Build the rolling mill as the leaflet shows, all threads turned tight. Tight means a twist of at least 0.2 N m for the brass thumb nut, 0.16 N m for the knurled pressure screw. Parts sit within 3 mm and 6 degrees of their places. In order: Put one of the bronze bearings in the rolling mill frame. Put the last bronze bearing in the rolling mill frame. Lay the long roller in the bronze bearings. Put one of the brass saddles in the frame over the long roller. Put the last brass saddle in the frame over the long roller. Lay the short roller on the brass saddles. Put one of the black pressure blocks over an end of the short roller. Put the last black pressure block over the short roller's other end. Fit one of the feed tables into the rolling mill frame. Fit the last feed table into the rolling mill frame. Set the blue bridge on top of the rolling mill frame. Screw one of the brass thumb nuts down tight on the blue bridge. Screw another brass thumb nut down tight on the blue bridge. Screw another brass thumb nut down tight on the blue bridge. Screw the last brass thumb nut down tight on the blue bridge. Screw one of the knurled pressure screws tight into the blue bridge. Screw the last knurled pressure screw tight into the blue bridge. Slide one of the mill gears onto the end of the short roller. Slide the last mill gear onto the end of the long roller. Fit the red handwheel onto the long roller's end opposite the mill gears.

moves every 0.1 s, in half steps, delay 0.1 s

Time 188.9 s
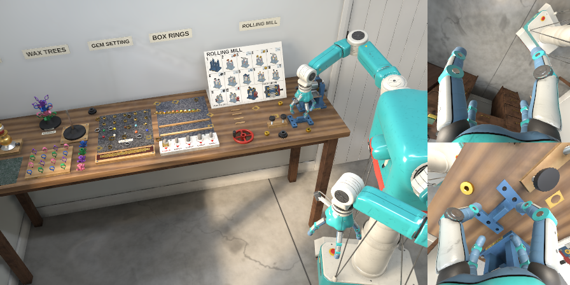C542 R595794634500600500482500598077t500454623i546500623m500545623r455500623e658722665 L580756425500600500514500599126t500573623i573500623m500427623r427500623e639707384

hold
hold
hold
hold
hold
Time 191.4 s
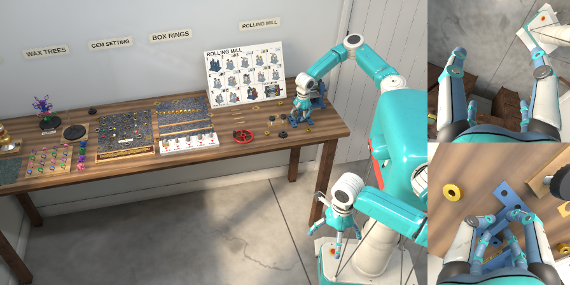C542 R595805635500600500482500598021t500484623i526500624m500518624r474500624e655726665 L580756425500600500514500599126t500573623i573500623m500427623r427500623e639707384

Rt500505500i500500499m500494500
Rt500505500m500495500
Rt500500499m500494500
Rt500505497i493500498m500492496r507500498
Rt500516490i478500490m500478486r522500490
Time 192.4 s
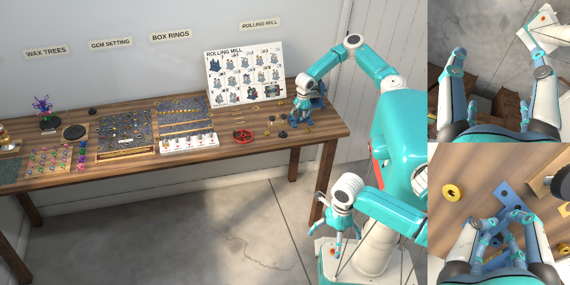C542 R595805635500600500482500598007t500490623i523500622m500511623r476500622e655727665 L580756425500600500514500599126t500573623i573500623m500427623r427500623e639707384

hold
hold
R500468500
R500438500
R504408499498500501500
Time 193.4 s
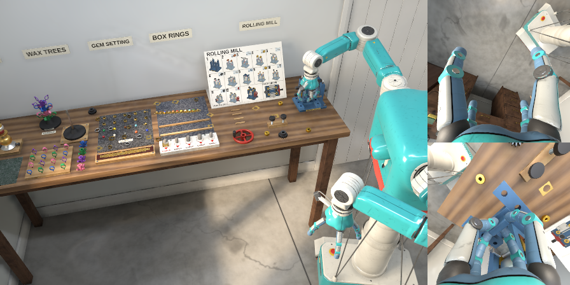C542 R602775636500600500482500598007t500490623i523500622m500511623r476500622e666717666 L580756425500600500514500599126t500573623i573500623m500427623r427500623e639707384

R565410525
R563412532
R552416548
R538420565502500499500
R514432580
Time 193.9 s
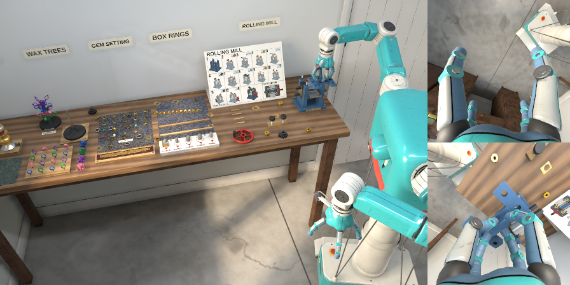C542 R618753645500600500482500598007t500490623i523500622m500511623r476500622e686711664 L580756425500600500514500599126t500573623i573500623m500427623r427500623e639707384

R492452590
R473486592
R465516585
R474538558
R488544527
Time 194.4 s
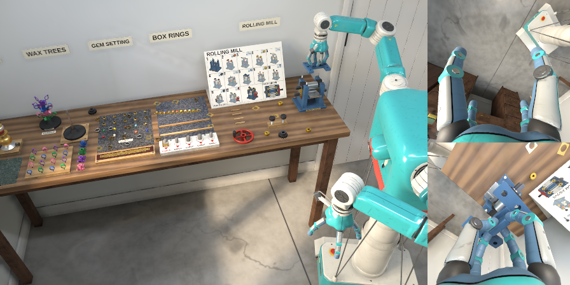C542 R614749668501600499482501598007t500490623i523500622m500511623r476500622e685711665 L580756425500600500514500599126t500573623i573500623m500427623r427500623e639707384

R498526507
R500506500
hold
Ri465499476r535499476
Ri465499476r535499476
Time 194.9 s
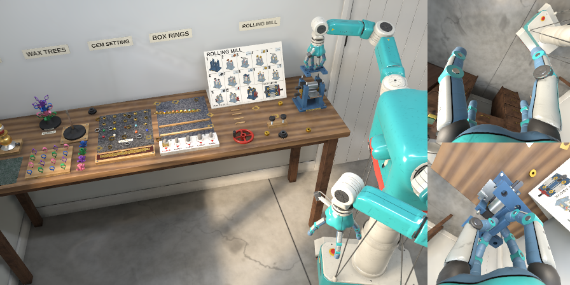C542 R613754670501600500482500598007t500490623i523500622m500511623r476500622e684712665 L580756425500600500514500599126t500573623i573500623m500427623r427500623e639707384

Ri465499476r535499476
Ri465499476r535499476
Ri465499476r535499476
R502498499i465499476r535499476
R502516499i465499476r535499476
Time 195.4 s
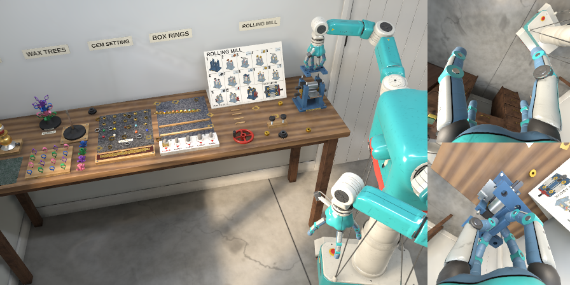C542 R613755670500600500482500598007t500490623i523500622m500511623r476500622e684712665 L580756425500600500514500599126t500573623i573500623m500427623r427500623e639707384

R503536500t500525482i465499477r535499477
R503540500i465499477r535499477
R503532500i465499476r535499476
R502522499i465499476r535499476
R502518499i465498477r535498477
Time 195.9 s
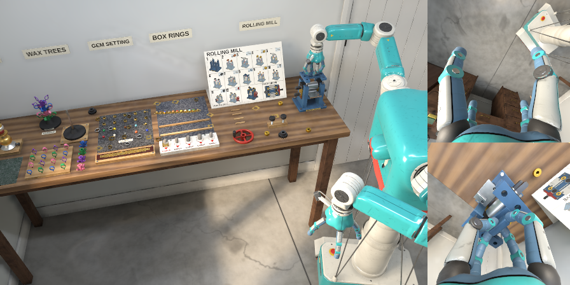C542 R613764671501600500482500598007t500490623i523500622m500511623r476500622e685713665 L580756425500600500514500599126t500573623i573500623m500427623r427500623e639707384

R503522500i465498477r535498477
R502522499i465498477r535498477
R502512499i465498477r535498477
R502500499i465498476r535498476
Ri465498476r535498476
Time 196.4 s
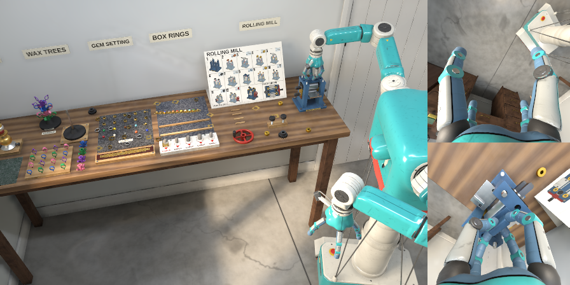C542 R613770670500600500482500598007t500490623i523500622m500511623r476500622e685713665 L580756425500600500514500599126t500573623i573500623m500427623r427500623e639707384

Ri465498477r535498477
R502498499t500520487i472499484m500472479r528498484
Rt500507496i489499496m500489494r511499496
R502500499t500499500i501500500m500501500r499500500
Rt500498500i502500500m500502500r498500500
Rt500497500i503500500m500503500r497500500
Rt500496500i503500500m500503500r497500500
Rt500483500i512500500m500518500r488500500
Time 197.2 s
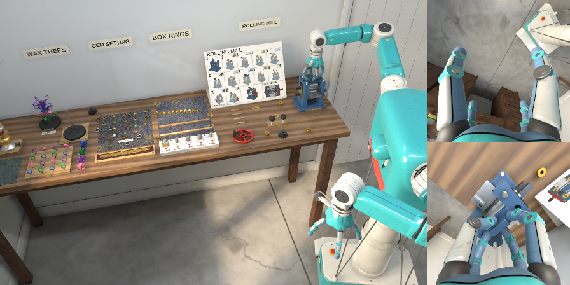C542 R613770670500600500482500598013t500487623i526500623m500513623r473500623e685713665 L580756425500600500514500599126t500573623i573500623m500427623r427500623e639707384

Rt500482500i512500500m500524499r488500500
R501494502m500523499r488500500
R501470502t500494500i507500501m500509500r491500500
R501446494500498500500i503500500m500500501r497500500
R511450466500486500500i498500500r503500500
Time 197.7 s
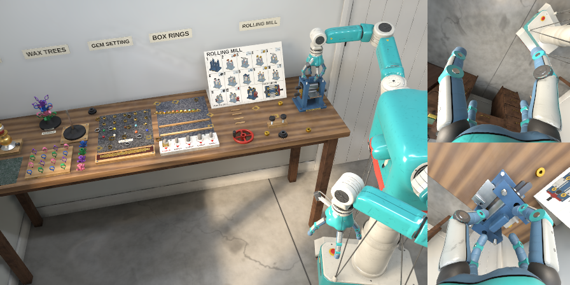C542 R613766670501600500482500598053t500469623i539500623m500535622r459500623e685713665 L580756425500600500514500599126t500573623i573500623m500427623r427500623e639707384

R522470434500470500500i495500500r506500500
R525500412500456500500i493500500m500498500r508500500
R521526403498448501500
R510542401497442500500
R499548404497438500500
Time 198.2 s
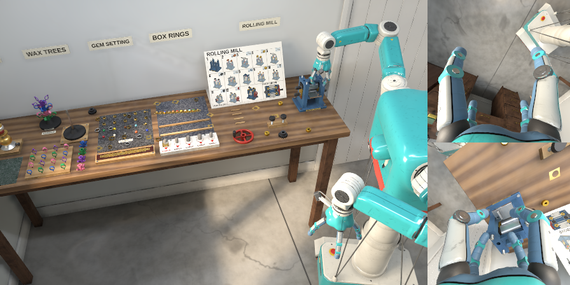C542 R618766650500600500448500586050t500468623i533500623m500532623r467500623e688712664 L580756425500600500514500599126t500573623i573500623m500427623r427500623e639707384

R487552409498436501500
R477554412498436501500
R467556415500436500500
R460558422500440500500e404530501
R455560429498446501500
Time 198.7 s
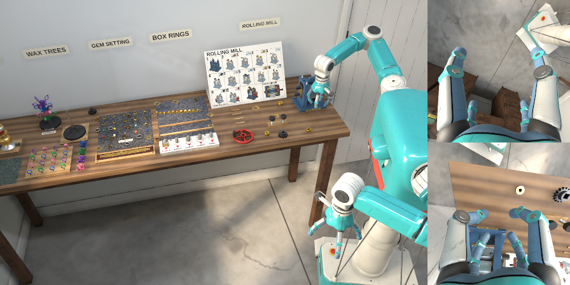C542 R611781626501600500409500541050t500468623i532500623m500532623r468500623e673717666 L580756425500600500514500599126t500573623i573500623m500427623r427500623e639707384

R452560436498452501500
R463556453498464501500
R476544473498478501500
R490524487500490500500
hold
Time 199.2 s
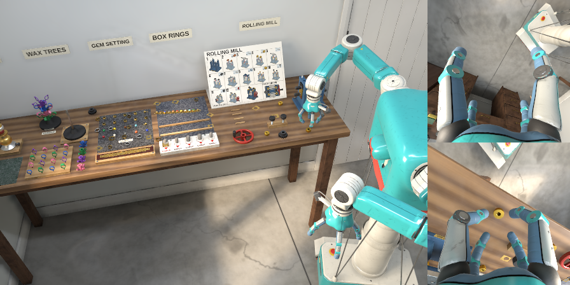C542 R601795613500600500400500508050t500468623i532500623m500532623r468500623e652726664 L580756425500600500514500599126t500573623i573500623m500427623r427500623e639707384

R503498500
hold
hold
hold
Rt500505500i496500500m500495500r504500500
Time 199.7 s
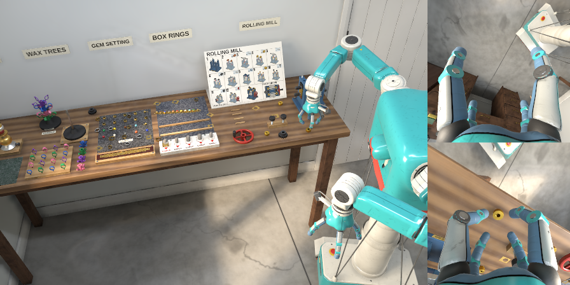C542 R601796613500600500400500508050t500468623i532500623m500532623r468500623e651727664 L580756425500600500514500599126t500573623i573500623m500427623r427500623e639707384

hold
Rt500505500i496500500m500495500r504500500
Rt500504500i496500500m500495500r504500500
Ri496500500r504500500
Rt500501500i499500500m500499500r501500500
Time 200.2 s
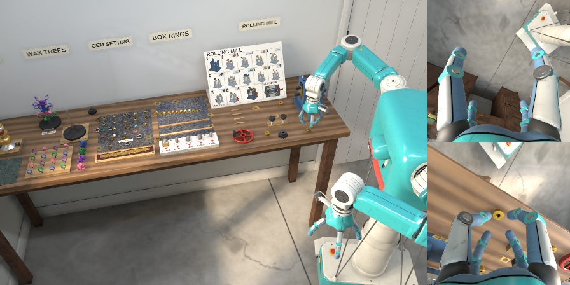C542 R601796613501600500400501508038t500475623i527500623m500526623r472500623e651727664 L580756425500600500514500599126t500573623i573500623m500427623r427500623e639707384

Rt500507498i491500498m500491497r509500498
Rt500501500i498500500m500499500r502500500
R501512502t500504498i494500498m500493497r506500498
R501536504t500497501i502500501m500503501r498500501
R501550504
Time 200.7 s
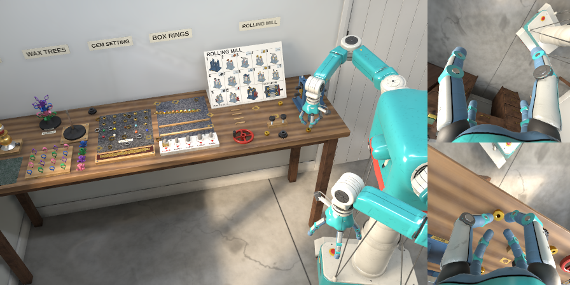C542 R601798614501600500400501508028t500479622i521500622m500520622r478500622e651727664 L580756425500600500514500599126t500573623i573500623m500427623r427500623e639707384

R502550503
R503536500
hold
R500502500
R500498500
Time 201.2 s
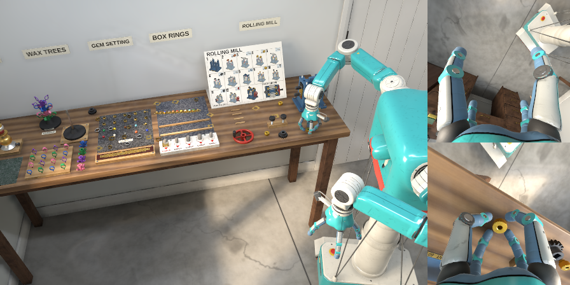C542 R601808614501600500400501508034t500476623i524500623m500524623r476500623e649733664 L580756425500600500514500599126t500573623i573500623m500427623r427500623e639707384

hold
Rt500505500i496500500m500496500r504500500
hold
Rt500505500i495500500m500496500r504500500
Rt500505500i495500500m500495500r505500500
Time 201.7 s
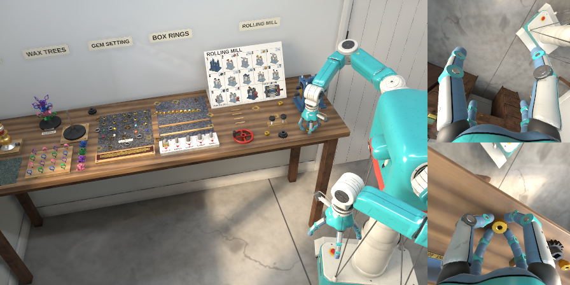C542 R601808614501600500400501508027t500480623i521500623m500521623r479500623e649733664 L580756425500600500514500599126t500573623i573500623m500427623r427500623e639707384

Ri495500500m500495500
Rt500502499i497500499m500497499r502500499
Rt500506497i492500496m500491496r508500496
Rt500510494i486500492m500485492r514500493
Rt500511494i484500491m500483491r515500492
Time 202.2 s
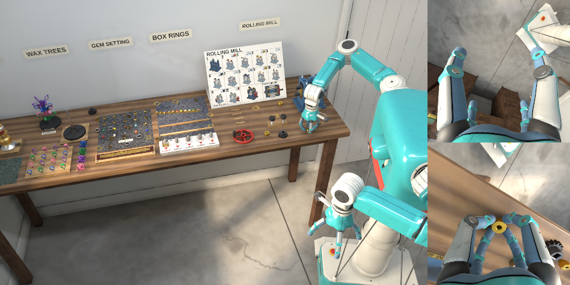C542 R601808614500600500400501508021t500483623i517500623m500518623r482500622e649733664 L580756425500600500514500599126t500573623i573500623m500427623r427500623e639707384

Rt500511494
Rr515500492
hold
hold
R502468499500498503500
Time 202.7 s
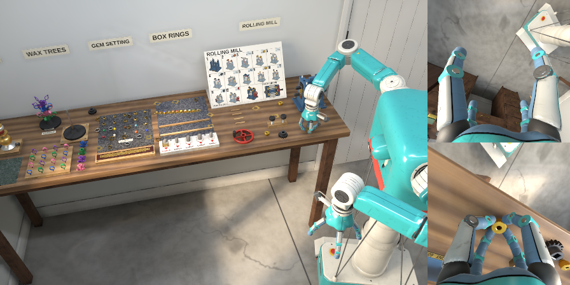C542 R601808614501600500400501508020t500484622i516500622m500518622r483500622e649733664 L580756425500600500514500599126t500573623i573500623m500427623r427500623e639707384

R500438503
R492416516
R483406531t500511494i484500491m500483490r515500492
R475412552m500482490r516500492
R471422571
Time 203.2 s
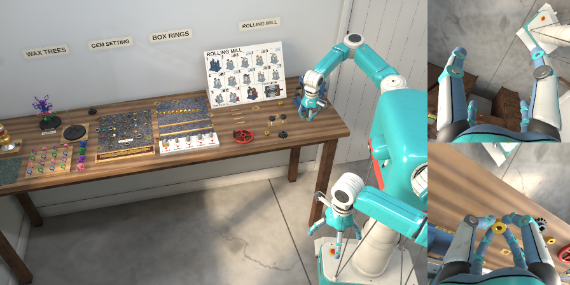C542 R599789619499600500400499507020t500484622i516500622m500517622r483500622e654725664 L580756425500600500514500599126t500573623i573500623m500427623r427500623e639707384

R475428582i484500492m500483491e530470502
R483430586
R499432590
R513438591
R527444590
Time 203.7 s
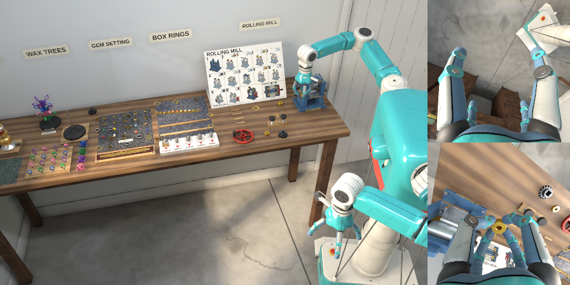C542 R595771642500600499400500507020t500484622i516500622m500517622r483500622e663718665 L580756425500600500514500599126t500573623i573500623m500427623r427500623e639707384

R538452587
R538474569
R532494548
R517500525
R506498508502502499500
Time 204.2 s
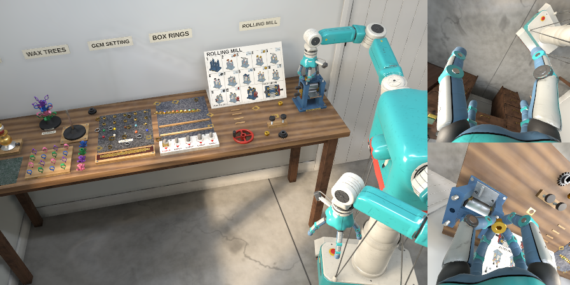C542 R604763660500600499400500507020t500484622i516500622m500517622r483500622e675715666 L580756425500600500514500599126t500573623i573500623m500427623r427500623e639707384

hold
hold
hold
R500508500t500517490i476500485m500475484r523500486
R500518500500500497500t500519489i474500483m500473482r526500484
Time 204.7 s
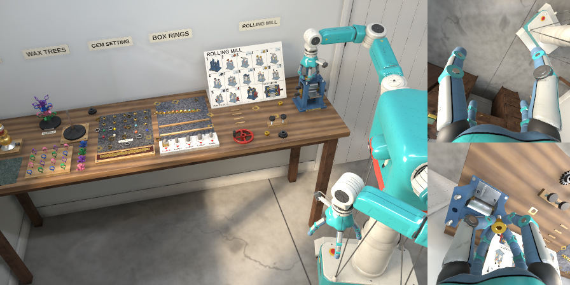C542 R604764660500600500400500508020t500484622i516500622m500517622r483500622e676715666 L580756425500600500514500599126t500573623i573500623m500427623r427500623e639707384

R500518500t500519488i473500482m500472481r526500483
R500512500
R502510499t500519488
R503510500500504500500
R503506500500522500500
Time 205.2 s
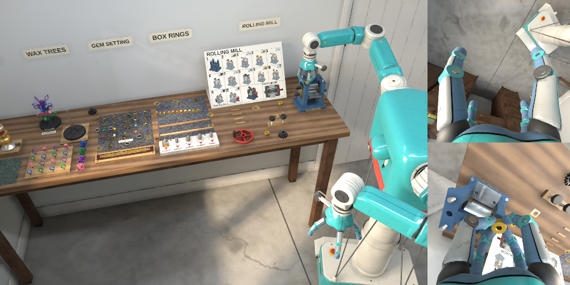C542 R604768660502600500400502508019t500485622i516500622m500517622r484500622e675716666 L580756425500600500514500599126t500573623i573500623m500427623r427500623e639707384

R502500499502546499500
R502500499502576499500
R503500500502598499500
R503498500503606500500
R503498500503608500500
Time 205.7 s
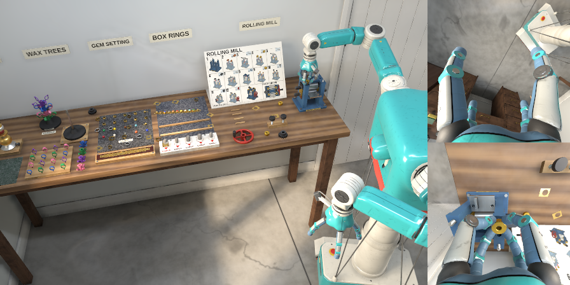C542 R604769660502600500424501565019t500485622i516500622m500517622r484500621e675716666 L580756425500600500514500599126t500573623i573500623m500427623r427500623e639707384

R503498500502608499500
R503498500502608499500
R503498500502608499500
R504498499503608500500
R504498499503606500500e503492498
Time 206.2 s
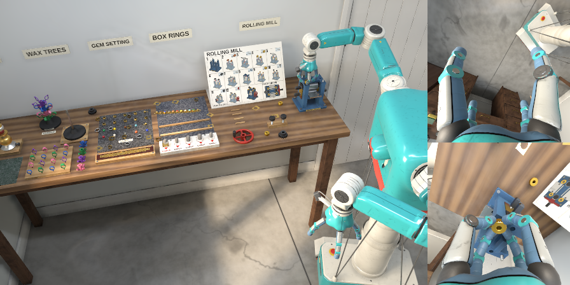C542 R604769660502600500514499599019t500485622i516500622m500517622r484500621e675716666 L580756425500600500514500599126t500573623i573500623m500427623r427500623e639707384

R504498499502602499500
R504498499500578500500
R504498499500552500500
R504498499500538500500
R504498499502536499500
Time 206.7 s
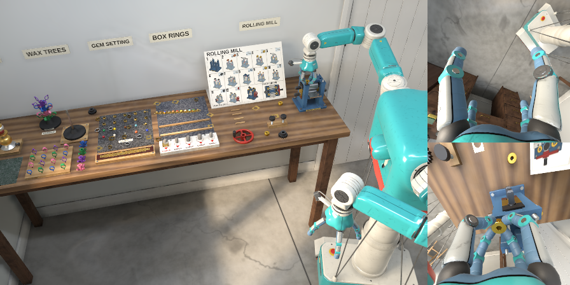C542 R604769661501600500576499565019t500485622i516500622m500517622r484500621e675715666 L580756425500600500514500599126t500573623i573500623m500427623r427500623e639707384

R506498498502536499500
R506498498500540500500
R506498498500564500500
R505498496500590497500
R505498496500604497500
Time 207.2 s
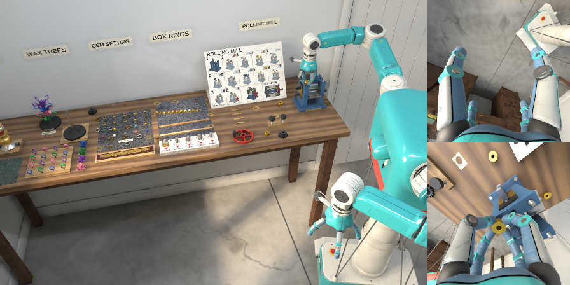C542 R604769661501600501597499523019t500484622i516500622m500517622r484500621e676715666 L580756425500600500514500599126t500573623i573500623m500427623r427500623e639707384

R505498496502608499500
R505498496502606499500
R503498498502606499500
R502498496502608499500
R502498496502608499500
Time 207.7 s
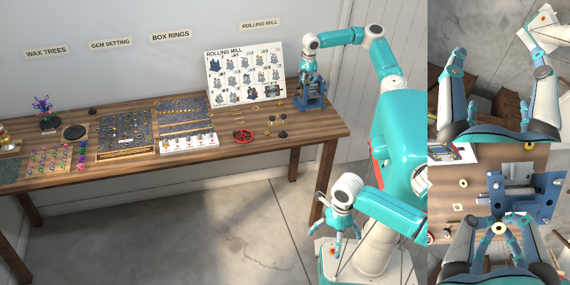C542 R604769661502600501572499431019t500484622i516500622m500517622r484500621e675715666 L580756425500600500514500599126t500573623i573500623m500427623r427500623e639707384

R502498496500606500500
R502498496500606500500
R502498496502608499500e500492497
R500498497502608499500
R500496497503606500500
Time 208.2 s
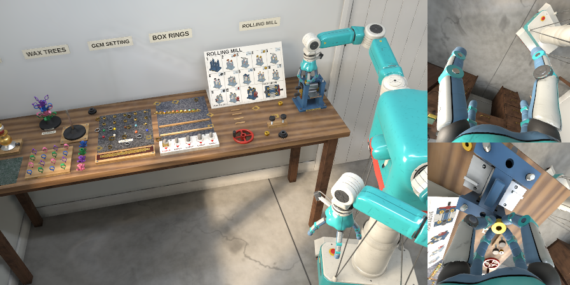C542 R604769661502600501481501402019t500484622i516500622m500517622r484500621e675715666 L580756425500600500514500599126t500573623i573500623m500427623r427500623e639707384

R500498497501608502500
R500498497500608500500
R502496499500600500500
R502496499502564499500
Rt500517490i477499486m500475485r522499487
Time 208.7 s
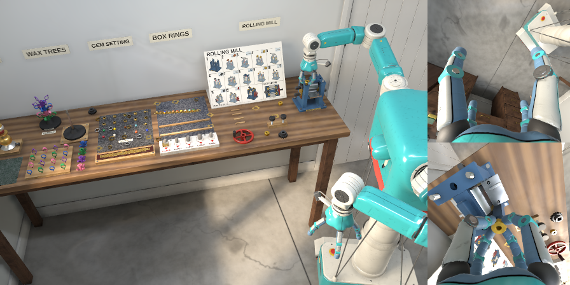C542 R604769661502600500410502457019t500484622i516500622m500517622r484500621e675715666 L580756425500600500514500599126t500573623i573500623m500427623r427500623e639707384

Rt500513493i482499490m500480489r517499491
Ri482499490r517499491
Rt500510495i486499493m500485492r514499493
R500496500500494500500t500504498i495500498m500494498r505500498
R500496500498482501500t500499500i501500500m500501500r499500500
R500496500498446501500t500498500i502500500m500502500r498500500
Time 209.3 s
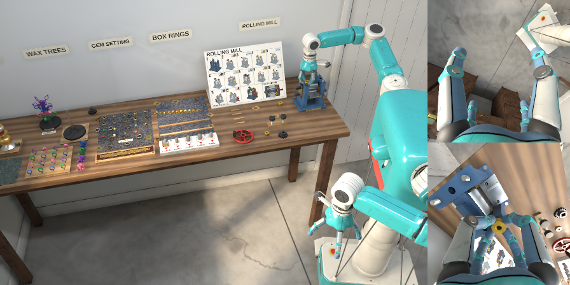C542 R604769661502600501409502458021t500483622i517500622m500518622r483500622e675715666 L580756425500600500514500599126t500573623i573500623m500427623r427500623e639707384

R500496500498410501500t500497500i503500500m500503500r497500500
R502496499498394501500
R502496499498390501500
R502494499500390500500t500498500i502500500m500501500r499500500
R500496500499388498500t500498500m500502500r499500500
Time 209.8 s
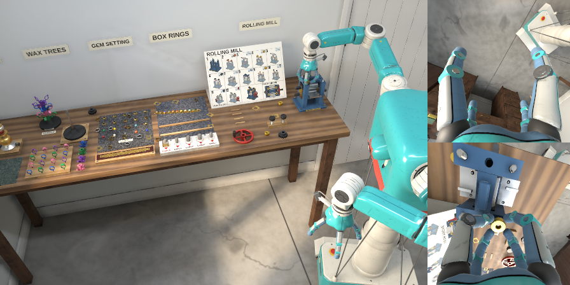C542 R604768660501600500473501404027t500480622i520500622m500521622r479500622e675715666 L580756425500600500514500599126t500573623i573500623m500427623r427500623e639707384

R500496500497388500500t500498500i502500500r498500500
R503498500498390501500i502500501r498500501
R503498500498390501500t500498501m500501501r498500501
R502496499498390501500m500501501e499494498
R500498500497390500500i501500500
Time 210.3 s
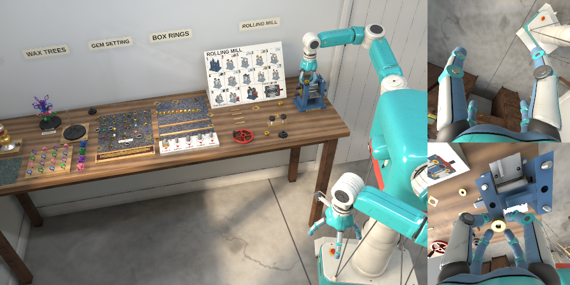C542 R604768660502600500569499427032t500477623i523500623m500523623r477500623e675716666 L580756425500600500514500599126t500573623i573500623m500427623r427500623e639707384

R500498500498388501500
R503498500498388501500
R503498500498390501500
R502496499498390501500
R500498500497390500500
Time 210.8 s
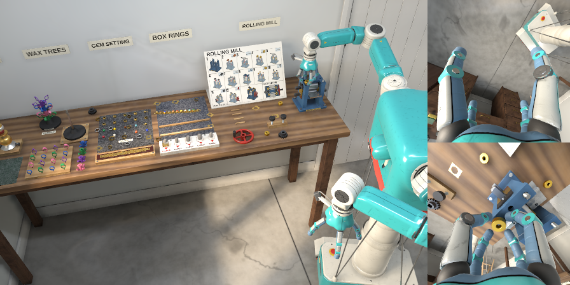C542 R604768660501600500598499521034t500476623i523500623m500523623r477500623e675715666 L580756425500600500514500599126t500573623i573500623m500427623r427500623e639707384

R500498500497388500500
R500498500498388501500
R503498500498390501500
R503496500498390501500
R502496499498388501500
